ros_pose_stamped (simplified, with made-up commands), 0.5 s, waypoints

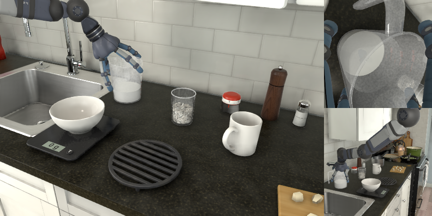R 635 119 1021, 53 -12 -84, 30 -90 32, 150, tips 0 -86 147, 86 0 147, 0 86 146, -86 0 147. Base. Camera 328 -750 1352, 42 78 -46, 89 -46 2
pose: {position: {x: 0.6354, y: 0.1189, z: 1.0208}, orientation: {x: 0.940, y: 0.190, z: 0.259, w: 0.115}}
gripper: {position: 0.1501}
thumb: {thumb_x: 0.0000, thumb_y: -0.0856, thumb_z: 0.1465}
index: {index_x: 0.0857, index_y: -0.0002, index_z: 0.1467}
middle: {middle_x: 0.0001, middle_y: 0.0862, middle_z: 0.1463}
ring: {ring_x: -0.0860, ring_y: -0.0001, ring_z: 0.1468}
base: {forward: 0.0000, left: 0.0000, turn_left: 0.000}

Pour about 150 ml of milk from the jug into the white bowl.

pose: {position: {x: 0.6365, y: 0.1189, z: 1.0179}, orientation: {x: 0.941, y: 0.190, z: 0.257, w: 0.113}}
thumb: {thumb_x: 0.0000, thumb_y: -0.0816, thumb_z: 0.1465}
index: {index_x: 0.0827, index_y: -0.0002, index_z: 0.1467}
middle: {middle_x: 0.0002, middle_y: 0.0856, middle_z: 0.1471}
ring: {ring_x: -0.0830, ring_y: 0.0000, ring_z: 0.1468}
